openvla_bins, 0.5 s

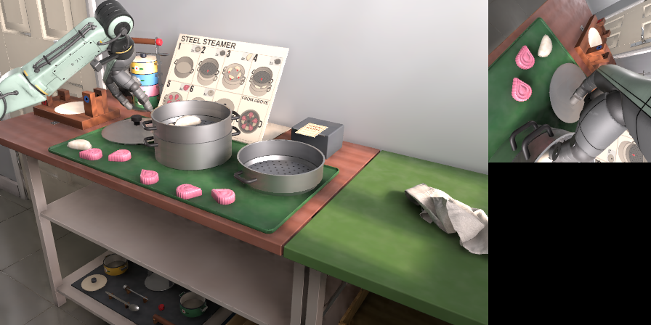R -292 -158 1261, 44 74 52, -68 -10 72, 54, tips 19 6 149, 19 106 150, 8 52 90, -14 49 80. Camera 558, 1 -90 -43

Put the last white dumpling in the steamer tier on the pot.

44 154 163 160 75 110 124 128 128 128 128 128 128 128 128 128 128 128 128
